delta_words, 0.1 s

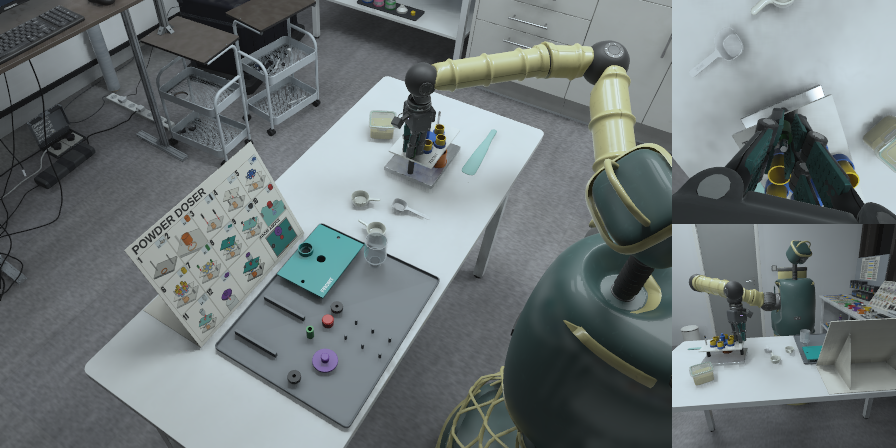R 212 1072 1248, 0 100 1, -30 -1 95, 13. Base. Camera 1185, -1 75 67, 100 1 0

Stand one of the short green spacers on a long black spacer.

R away 1 open 12 B500500500
